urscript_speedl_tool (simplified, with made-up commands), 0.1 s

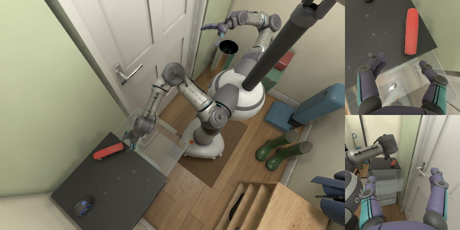R 171 514 590, -81 7 -59, -59 -21 78, 83, tips 0 -50 96, 8 49 97, -8 49 97. L -197 713 152, -56 79 -26, -41 1 91, 54, tips 0 33 96, 8 -32 97, -8 -32 97. Camera 1708, 1 92 38, 100 -1 0

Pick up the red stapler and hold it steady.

right: speedl(in_tool([0.000, 0.000, 0.000, 0.00, 0.00, 0.00]), a=5)
right: rq_move(0)
right: set_thumb([0.000, 0.000, 0.000])
right: set_index([0.000, 0.000, 0.000])
right: set_middle([0.000, 0.000, 0.000])
left: speedl(in_tool([0.005, 0.084, 0.099, -0.03, -0.03, -0.07]), a=5)
left: rq_move(85)
left: set_thumb([0.000, 0.000, 0.000])
left: set_index([0.000, 0.000, 0.000])
left: set_middle([0.000, 0.000, 0.000])
